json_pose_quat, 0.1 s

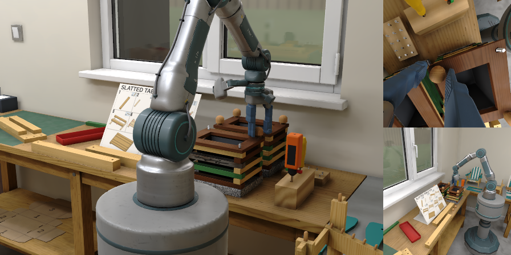R 487 -184 187, -1 1 -100, -54 84 1, 44. Base. Camera -1130 -325 647, 94 21 -27, 22 -98 0
{"arm": {"position": [0.487, -0.184, 0.187], "rotation": [0.003, 0.283, -0.959, -0.004], "gripper": 0.044}, "base": [0.000, 0.000, 0.000]}

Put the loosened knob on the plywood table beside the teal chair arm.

{"arm": {"position": [0.496, -0.181, 0.187], "rotation": [0.003, 0.030, -1.000, -0.003]}}
